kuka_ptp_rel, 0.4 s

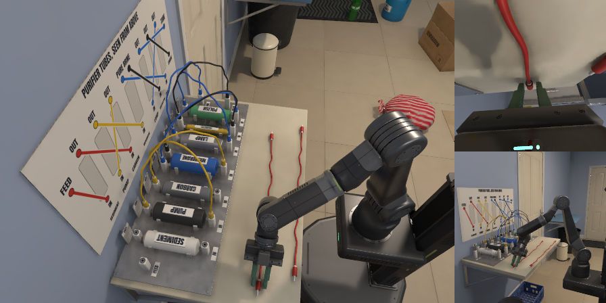R joints -29 31 88 54 49 88, 470 336 18, 1 71 -71, -100 2 0, 25. Torso joints 325. Base. Camera 517 608 999, 11 -60 -79, -99 -17 0

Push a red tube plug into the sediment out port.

PTP_REL {A1 -0.11, A2 -0.09, A3 -0.06, A4 -0.10, A5 0.01, A6 0.23}
GRIP(0.0)
